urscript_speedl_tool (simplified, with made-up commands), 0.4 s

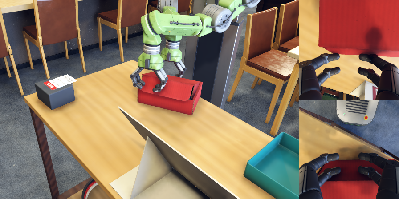R 112 629 1118, -3 100 -9, 94 0 -34, 41, tips 19 -29 131, 18 28 131, -18 28 131, -18 -28 131. L 17 569 921, -3 99 -12, 95 -1 -32, 42, tips 18 29 131, 18 -29 131, -18 -28 130, -18 29 131. Base. Camera 672, 2 56 83, 100 -4 0

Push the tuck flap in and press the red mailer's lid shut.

right: speedl(in_tool([-0.022, 0.002, 0.001, 0.00, 0.01, 0.08]), a=5)
right: rq_move(172)
right: set_thumb([0.000, 0.000, 0.000])
right: set_index([0.000, 0.000, 0.000])
right: set_middle([0.000, 0.000, 0.000])
right: set_ring([0.000, 0.000, 0.000])
left: speedl(in_tool([0.009, -0.014, -0.021, 0.03, 0.01, 0.14]), a=5)
left: rq_move(172)
left: set_thumb([0.000, -0.004, -0.001])
left: set_index([0.000, 0.000, 0.000])
left: set_middle([0.000, 0.000, 0.000])
left: set_ring([0.000, 0.000, 0.000])
set_base([0.000, 0.000, 0.000])
